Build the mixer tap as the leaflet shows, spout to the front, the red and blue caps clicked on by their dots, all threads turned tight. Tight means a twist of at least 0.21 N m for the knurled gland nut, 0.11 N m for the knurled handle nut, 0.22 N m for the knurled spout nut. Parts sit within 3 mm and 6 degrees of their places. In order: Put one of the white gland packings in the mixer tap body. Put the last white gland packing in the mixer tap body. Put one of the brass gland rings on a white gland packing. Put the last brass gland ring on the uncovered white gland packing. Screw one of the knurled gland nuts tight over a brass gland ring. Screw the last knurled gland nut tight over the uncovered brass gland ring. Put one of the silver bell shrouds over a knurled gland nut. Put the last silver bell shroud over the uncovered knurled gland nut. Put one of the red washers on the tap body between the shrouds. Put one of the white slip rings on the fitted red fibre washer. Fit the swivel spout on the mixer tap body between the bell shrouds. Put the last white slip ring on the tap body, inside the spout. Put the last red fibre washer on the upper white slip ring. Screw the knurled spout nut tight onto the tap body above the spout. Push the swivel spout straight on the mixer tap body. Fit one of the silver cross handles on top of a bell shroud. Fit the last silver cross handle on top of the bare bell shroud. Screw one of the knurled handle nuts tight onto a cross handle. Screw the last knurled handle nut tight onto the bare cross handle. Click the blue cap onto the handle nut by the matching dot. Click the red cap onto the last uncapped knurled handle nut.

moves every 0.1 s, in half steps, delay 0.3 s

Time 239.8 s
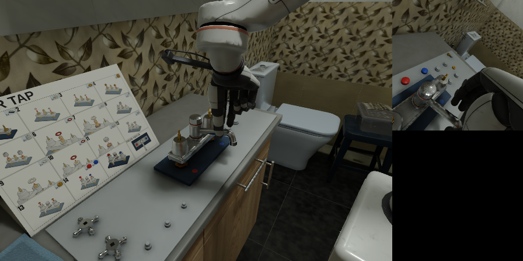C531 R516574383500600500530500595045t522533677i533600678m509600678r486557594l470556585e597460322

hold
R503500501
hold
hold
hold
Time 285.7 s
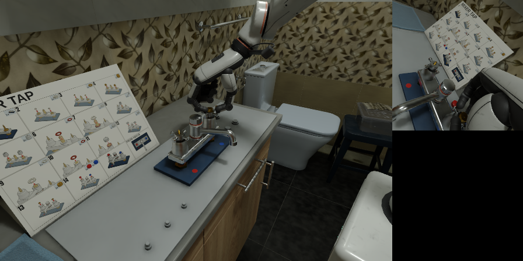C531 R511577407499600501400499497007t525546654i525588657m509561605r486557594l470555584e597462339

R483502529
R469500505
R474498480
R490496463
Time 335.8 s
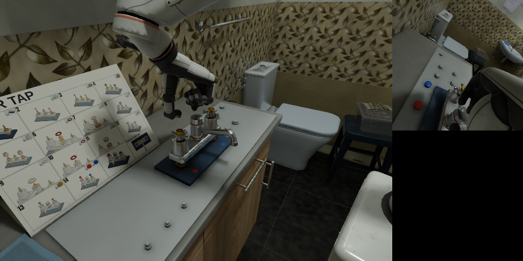C531 R492572399500600500569500572025t523534655i524599656m509562605r486556591l469556583e565475337

R513542581503484501500
R512552575504484503500r500500501
R511564564504484503500
R508572546504484503500
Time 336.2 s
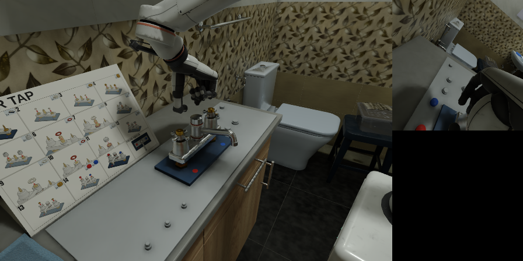C531 R495579418501600499560500580025t523534655i524599656m509562605r486557593l470556584e564478344

R507574530503484501500
R504564516503486501500
R503548505504486503500
R502532499504488503500
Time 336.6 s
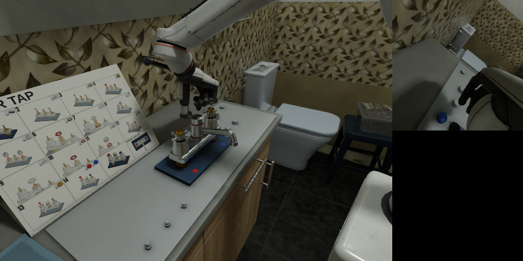C531 R496593431500600499549500587025t523534655i524599656m509562605r486557594l470555585e562482350

R501516497501492502500
R501506497501496502500
hold
hold
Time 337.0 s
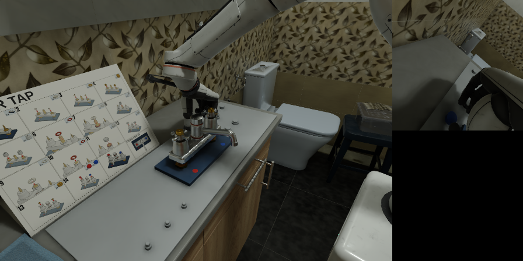C531 R496603432500600500541500591025t523534655i524599656m509562605r486557594l470555585e561483351

hold
hold
R503504501t500504500i500497500
R503510501t501506500i501495500
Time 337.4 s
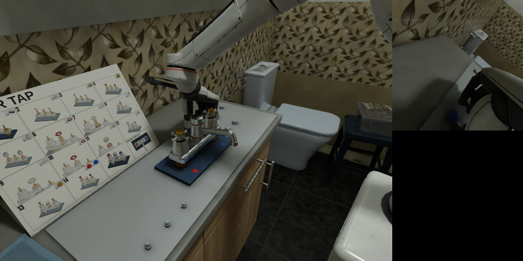C531 R496604432499600500540500592025t523534655i524599656m509562605r486557594l470555585e561483351

R502512499i501495500
R502510499i500495500
Ri500495500
Rt500501500i500495500
Rt500502500i501495500
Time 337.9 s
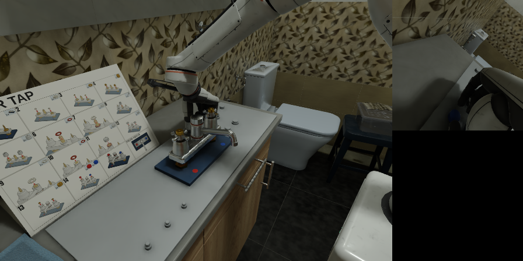C531 R496606432499600500540500592017t524540655i524594656m509562605r486557594l470555585e560484352

Rt500503500i501495500
Rt500504500i501495500
Rt500504500i500495500
Rt500504500i499500500
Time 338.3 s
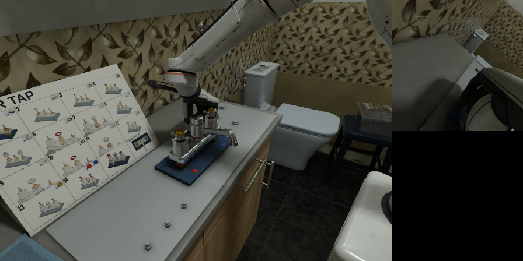C531 R496607432499600500540500592012t525542655i525588657m509562605r486557594l470555585e560484352

Rt500500499i500498499
Rt500503498i501496498m500500497r500501497l500500498
Rt501505497i502492496m500499495r500500496l501500496
Rt501507497r500500496l501501496
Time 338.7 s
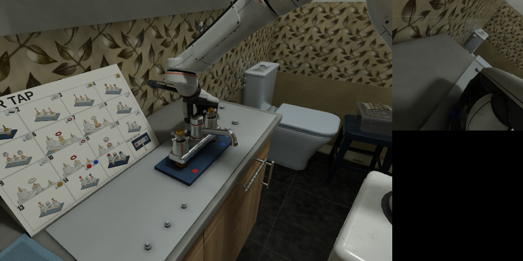C531 R496606432499600500540500592008t524545655i525585657m509562605r486557594l470555585e560484352

R502492499t501509497i501492497m500500495r500500496l501501496
R502482499500496500500m500500495r500500496l501501496
R500466500500486500500r500501496
R500452500500474500500m500500496r500501496l500501497
